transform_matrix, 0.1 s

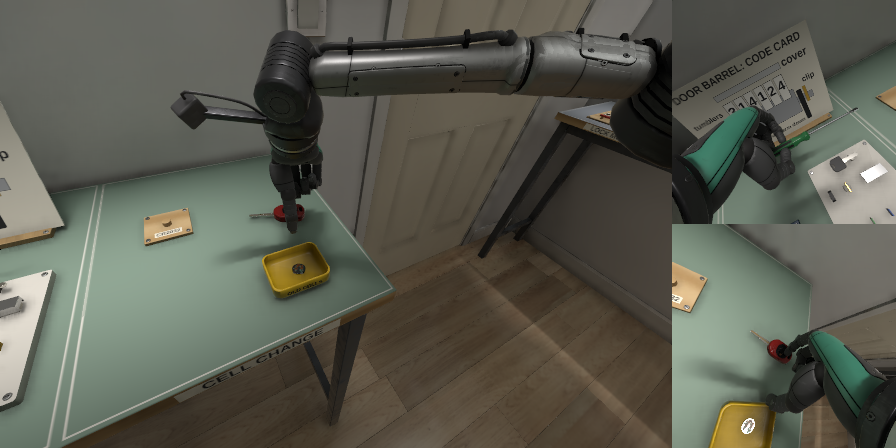R 546 -46 904, -22 -4 -98, 97 -8 -22, 47, tips 15 4 123, 15 89 124, 6 44 74, -10 40 66, -22 39 60. L 501 442 971, 4 -29 -96, -98 -17 1, 2, tips 18 -33 107, 19 -57 108, 7 -44 68, -10 -41 61, -20 -38 55. Base. Head -14 27. Camera 202 -21 1187, 71 -21 -67, -23 -97 6
right matrix: 0.070 0.973 -0.219 0.546 0.996 -0.080 -0.037 -0.046 -0.053 -0.215 -0.975 0.904; gripper: 0.047; thumb: 0.015 0.004 0.123; index: 0.015 0.089 0.124; middle: 0.006 0.044 0.074; ring: -0.010 0.040 0.066; little: -0.022 0.039 0.060
left matrix: 0.170 -0.985 0.043 0.501 -0.942 -0.175 -0.286 0.442 0.289 0.008 -0.957 0.971; gripper: 0.002; thumb: 0.018 -0.033 0.107; index: 0.019 -0.057 0.108; middle: 0.007 -0.044 0.068; ring: -0.010 -0.041 0.061; little: -0.020 -0.038 0.055
base: 0.000 0.000 0.000
head: -0.240 0.479

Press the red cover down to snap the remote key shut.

right matrix: 0.070 0.973 -0.218 0.545 0.996 -0.080 -0.036 -0.045 -0.053 -0.215 -0.975 0.896; index: 0.015 0.089 0.125; ring: -0.010 0.040 0.065; little: -0.021 0.039 0.060
left matrix: 0.170 -0.985 0.043 0.501 -0.942 -0.175 -0.286 0.441 0.289 0.008 -0.957 0.971; gripper: 0.000; thumb: 0.019 -0.042 0.102; index: 0.020 -0.048 0.103; middle: 0.007 -0.044 0.069; ring: -0.010 -0.042 0.061
